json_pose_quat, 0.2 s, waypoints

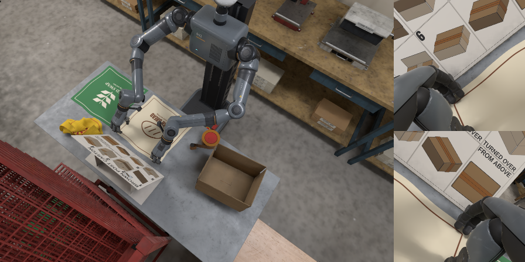R 696 -194 19, 0 1 -100, 100 -1 0, 50, tips 17 14 124, 27 79 125, 6 80 125, -16 80 121. L 703 87 18, -1 0 -100, -100 2 1, 50, tips 17 -14 124, 27 -80 125, 6 -80 125, -16 -80 121. Base. Camera 979 446 1299, -37 -19 -91, -58 81 7
{"right": {"position": [0.696, -0.194, 0.019], "rotation": [0.003, -0.712, -0.702, -0.002], "gripper": 0.050, "thumb": [0.017, 0.014, 0.124], "index": [0.027, 0.079, 0.125], "middle": [0.006, 0.080, 0.125], "ring": [-0.016, 0.080, 0.121]}, "left": {"position": [0.703, 0.087, 0.018], "rotation": [0.003, 0.699, -0.715, -0.004], "gripper": 0.050, "thumb": [0.017, -0.014, 0.124], "index": [0.027, -0.080, 0.125], "middle": [0.006, -0.080, 0.125], "ring": [-0.016, -0.080, 0.121]}, "base": [0.000, 0.000, 0.000]}

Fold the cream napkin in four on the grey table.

{"right": {"position": [0.696, -0.194, 0.015], "thumb": [0.017, 0.013, 0.124], "index": [0.026, 0.079, 0.125]}, "left": {"position": [0.703, 0.087, 0.015], "gripper": 0.051, "thumb": [0.017, -0.013, 0.124], "ring": [-0.015, -0.080, 0.121]}}
